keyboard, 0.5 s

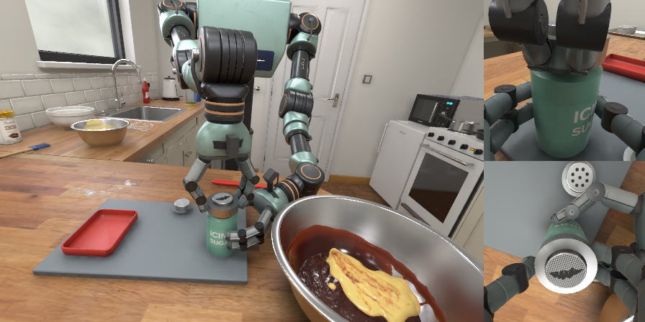R -23 219 336, 0 100 1, 91 0 41, 49, tips 0 -33 145, 12 32 146, -12 33 146. L -16 282 339, -81 17 -57, -58 0 82, 51, tips 0 34 145, 12 -34 146, -12 -34 146. Base. Camera 1249, 2 38 92, 100 -6 0

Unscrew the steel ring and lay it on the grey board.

R> d1 r2 s1 q56 x15 L> x15
